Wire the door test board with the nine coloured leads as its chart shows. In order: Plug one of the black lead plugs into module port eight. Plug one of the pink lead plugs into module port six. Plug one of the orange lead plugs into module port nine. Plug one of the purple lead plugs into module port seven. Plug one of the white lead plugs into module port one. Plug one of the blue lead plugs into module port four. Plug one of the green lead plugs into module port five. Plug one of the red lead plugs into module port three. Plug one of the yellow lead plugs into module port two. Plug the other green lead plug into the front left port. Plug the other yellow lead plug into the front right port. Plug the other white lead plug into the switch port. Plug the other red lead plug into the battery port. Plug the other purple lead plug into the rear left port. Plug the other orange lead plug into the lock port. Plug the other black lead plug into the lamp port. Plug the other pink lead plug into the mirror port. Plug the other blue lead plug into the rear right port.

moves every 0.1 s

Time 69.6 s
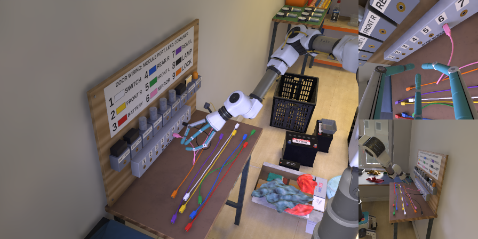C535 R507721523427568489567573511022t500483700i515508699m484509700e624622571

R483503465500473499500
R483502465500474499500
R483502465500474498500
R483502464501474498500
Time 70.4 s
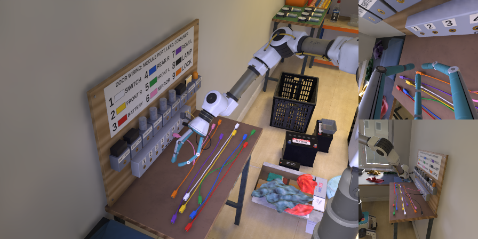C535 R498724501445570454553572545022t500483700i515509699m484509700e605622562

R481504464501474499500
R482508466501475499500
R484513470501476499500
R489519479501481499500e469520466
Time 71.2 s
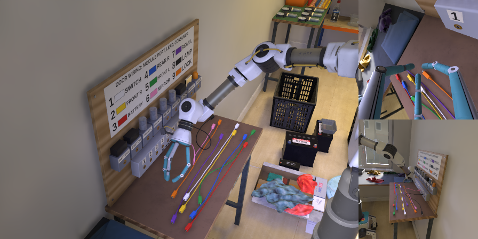C535 R491732485471572437531570565022t500483700i515509699m484509700e587630545

hold
hold
R504508498501499500500
R508518496502498500500
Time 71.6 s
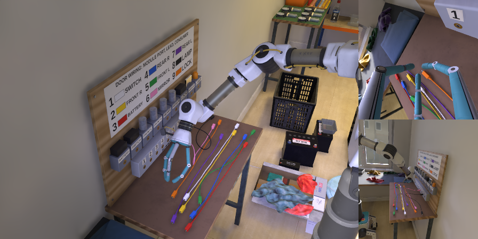C535 R491734485471572437530569565022t500483700i515509699m484509700e587630545

R511528495503498499500
R512532494503497499500
R511531494503498499500
R509528495
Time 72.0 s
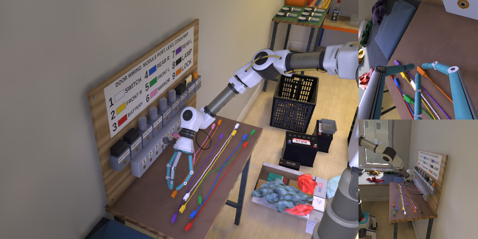C535 R495744484473574438529567568022t500483700i515509699m484509700e587636542

R506522497
R504517498t500503500i498499500m503499500
R502510498t500506500i496498500m501500500
R501506498i496498500
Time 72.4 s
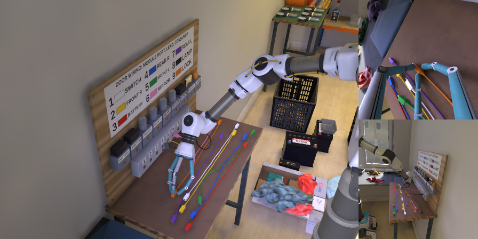C535 R496749483474574439529567568016t500487700i513507699m486507699e587640540

R501503498t500506500i496498500
Rt500506500i496498500
R501502498t500502499i499500500m502501500
Rt500507496i491496496m510496497
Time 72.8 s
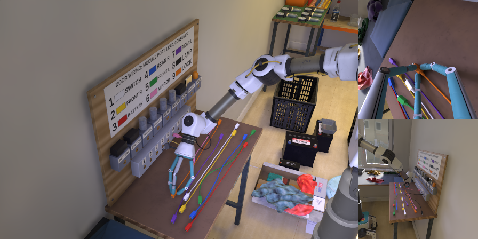C535 R496749483473574439529567568013t500489700i511506700m486506699e587641540

hold
Rt500509498i491496497
Rt500509498i490495497m509496497
Rt500510497i489495496m511495496
hold
Rt500511496i487494495m512494496
R502500499t500512496i486493494m513494495
R502490500501501500500t500513496i485492494m515493495
R503476502501503500500i483491493m516492494
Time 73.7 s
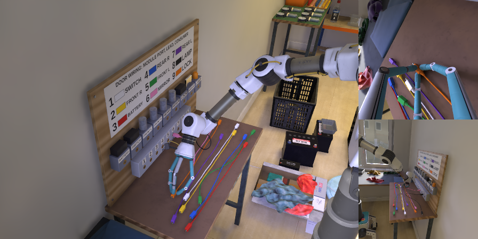C535 R496749483473574439529567568009t500491698i510505699m488505699e587641540

R504456507500507500500t500513495i482490492m518491493e509462529
R506441512499511500500i479489491m520490492e515450537
R511438521499516501500t500511495i478489490m521490491
R517444528498520501500t500512495i476488489m523489490
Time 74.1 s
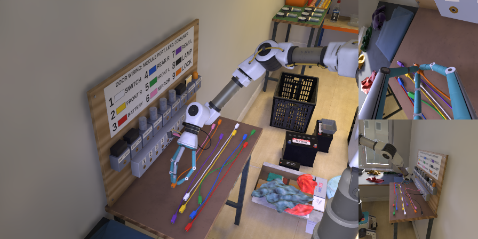C535 R496737486468574441534567566007t500494697i510505699m488505699e591627550

R522457535498523501500i475488488m524489489
R524470540498525502500t500513496i474487488m526488489
R526480542498525502500t500513495i473487487m527488488
R526487543498525502500
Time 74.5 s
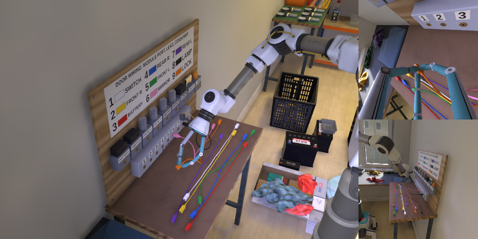C535 R502724498454573449548569555006t500495697i510505699m488505698e605618563

R526489544498525502500
R526490544498526502500
R526491544498526502500i472488487m527489488
R526491543499526502500
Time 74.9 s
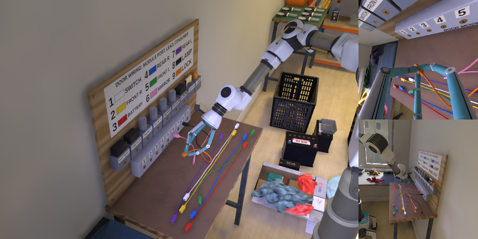C535 R510721514438570464561571536006t500495697i509505699m488505698e621617571

R525491543499525502500
R525490543499525502500
R525491543499526503500t500512496i471488487m528489488e544505509
R525491543500526503500e542506507
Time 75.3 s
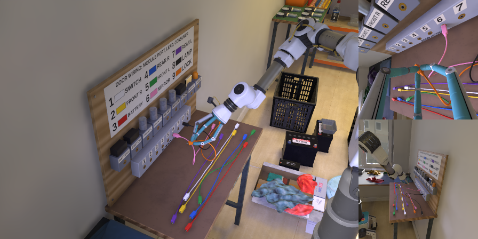C535 R517718530430568482566573517006t500495697i509505699m488505698e634616575

R524492543500526503500i471488486m529490487e540508505
R523493544500526502500
R522498547500526502500
R520504551500526502500t500511496i471489487m529490488
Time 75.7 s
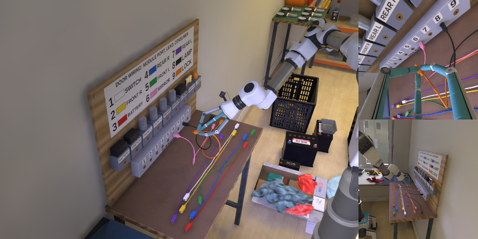C535 R523716543426567499567574501006t500496697i509505699m489506698e646618576

R517513556501525503500
R514520560501524503500
R509527562501523502500
R502529562501521502500i471490486m530491487
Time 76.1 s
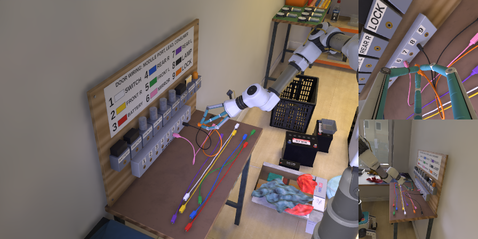C535 R528722565427565521562576482006t500496697i509506699m488506699e650622576

R493529558501518502500e480517495
R484526552501515502500
R479518539501510501500t500510497i471490487m529491488
R477511526
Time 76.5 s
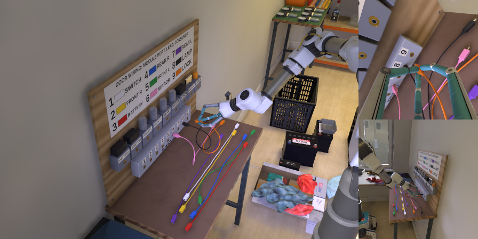C535 R525730583430563534556578472006t500496697i509506699m489506699e643627574

R483504513
hold
hold
Rt500508497i470490486m530491487
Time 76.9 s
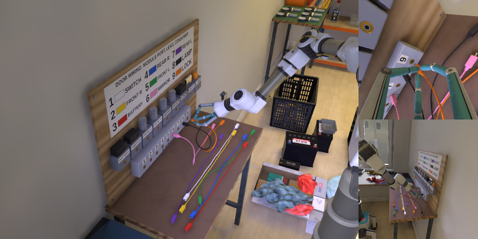C535 R521732587431563536556577471006t500496698i509506699m489506699e639628573

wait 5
R501497498
hold
Rt500507498i470491486m530492487
hold
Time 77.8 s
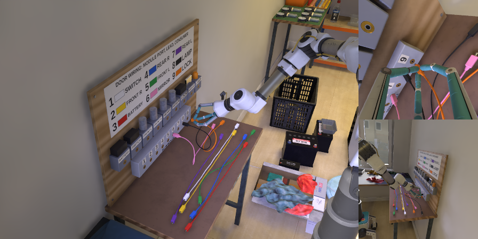C535 R521732586431563536556578471006t500496698i509506699m489506699e639628573

hold
R500499500502498503500t500507498
R501500502503497506500i469491486
R501501502503497506500
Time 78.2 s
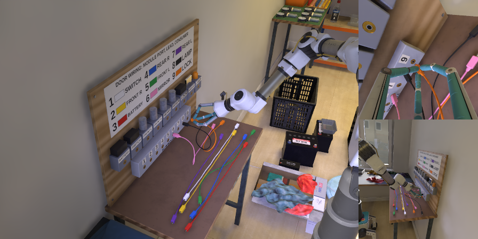C535 R521732586430562536555578472006t500495698i509506699m489506699e640629573

Rm531492487
R497499501t500506498
R494498502m531493486
R492498503
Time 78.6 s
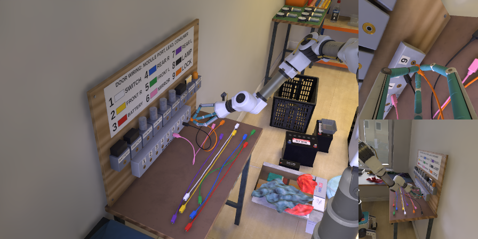C535 R520732588427558535552581475006t500495698i509506699m489507699e641631573

R492499503
R493498502m531492486
R494498502i469492485
hold
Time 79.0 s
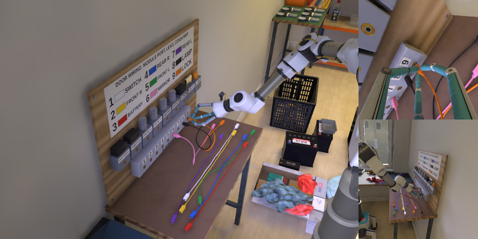C535 R518732589427558535552581475006t500496698i509507699m489507699e639631572

R496498501i469491486
hold
Rt500505498
hold
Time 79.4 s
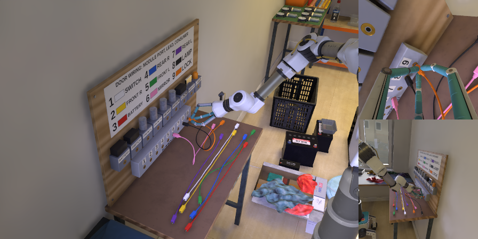C535 R518732589427558535553581475006t500497698i509508699m489508699e639631572

hold
R496497501
R495496502
R493496503
